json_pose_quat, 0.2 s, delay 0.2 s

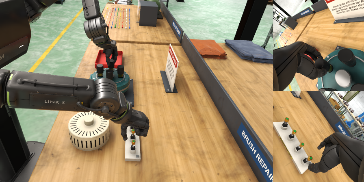R 675 -218 973, 0 0 -100, 81 58 0, 30, tips 13 10 105, 12 69 105, 5 37 62, -9 33 56, -18 33 50. L 486 157 1016, 0 -1 -100, -23 -97 1, 24, tips 13 -21 104, 20 -57 106, 5 -57 105, -8 -36 47, -19 -35 43. Base. Camera 732 -655 1435, -12 82 -56, 98 19 7
{"right": {"position": [0.675, -0.218, 0.973], "rotation": [0.001, 0.457, 0.890, 0.000], "gripper": 0.030, "thumb": [0.013, 0.010, 0.105], "index": [0.012, 0.069, 0.105], "middle": [0.005, 0.037, 0.062], "ring": [-0.009, 0.033, 0.056], "little": [-0.018, 0.033, 0.050]}, "left": {"position": [0.486, 0.157, 1.016], "rotation": [0.003, 0.993, -0.118, 0.000], "gripper": 0.024, "thumb": [0.013, -0.021, 0.104], "index": [0.020, -0.057, 0.106], "middle": [0.005, -0.057, 0.105], "ring": [-0.008, -0.036, 0.047], "little": [-0.019, -0.035, 0.043]}, "base": [0.000, 0.000, 0.000]}

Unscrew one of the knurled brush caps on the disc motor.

{"right": {"rotation": [0.001, 0.456, 0.890, 0.000], "gripper": 0.031, "thumb": [0.012, 0.010, 0.105], "index": [0.012, 0.070, 0.105], "little": [-0.018, 0.033, 0.049]}, "left": {"position": [0.488, 0.156, 1.017], "rotation": [-0.001, 0.984, -0.176, 0.001], "gripper": 0.027, "thumb": [0.011, -0.020, 0.105], "index": [0.020, -0.059, 0.106], "middle": [0.005, -0.059, 0.105], "ring": [-0.008, -0.036, 0.048], "little": [-0.018, -0.034, 0.044]}}
